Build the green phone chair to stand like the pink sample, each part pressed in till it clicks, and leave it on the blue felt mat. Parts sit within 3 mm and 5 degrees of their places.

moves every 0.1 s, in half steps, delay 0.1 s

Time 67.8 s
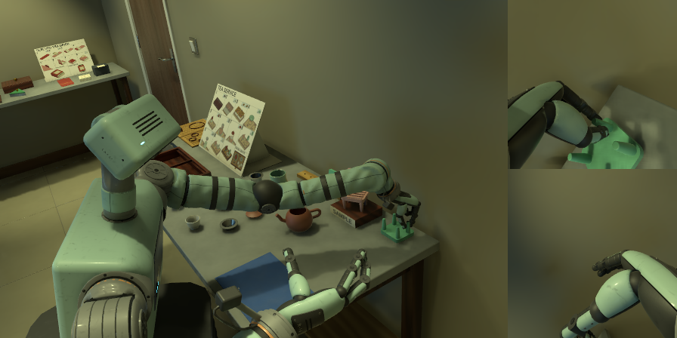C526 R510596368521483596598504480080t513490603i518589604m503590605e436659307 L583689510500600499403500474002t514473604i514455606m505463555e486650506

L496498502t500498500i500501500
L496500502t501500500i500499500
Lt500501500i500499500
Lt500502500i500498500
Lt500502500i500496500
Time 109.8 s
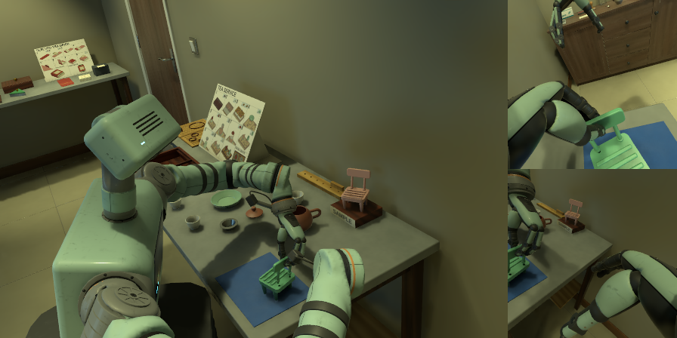C526 R517656420467588534571499570080t513491604i518587605m503587605e482631323 L495671460465590474426491567002t511469604i516456605m503454605e459652549

hold
hold
hold
L498504499504496498500
L498508499507492497500
L498506499506494499500
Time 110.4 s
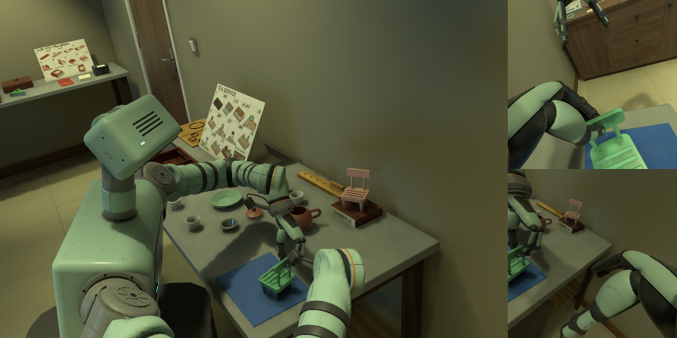C526 R517656420467588534571499570080t513491604i518587605m503587605e482631323 L495671460468591474422490562002t511469604i516456605m503454605e460651549

L498506499
L497506501
L499502502
L497500501
L497500501t502481492i501513494m500507497
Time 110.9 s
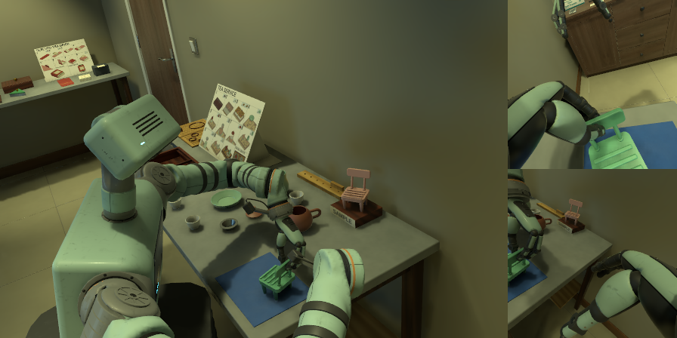C526 R517656420467588534571499570080t513491604i518587605m503587605e482631323 L495673460469592476421489560002t511469604i516456605m503454605e460651549

hold
hold
L497506501t503477491i500514494
L496510502t504474488i499515492m501508496
L492514504i500517492
L493520507i501519490
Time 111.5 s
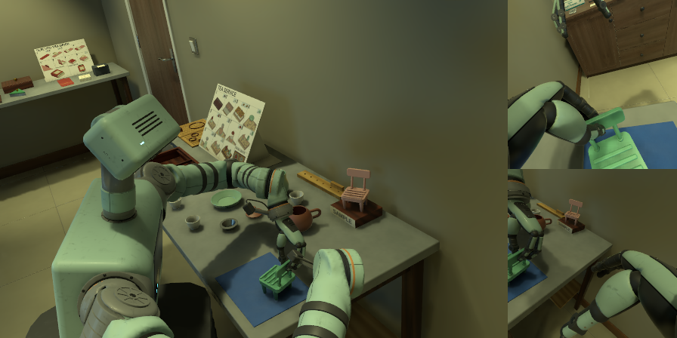C526 R517656419467588534571499570080t513491604i518587605m503587605e482631323 L495674460469592476421489560001t511468604i514455605m502454605e459651549

L494522506t505474487i500518491m502510495
L492524504
hold
Lt503476489i499521490
L497496498
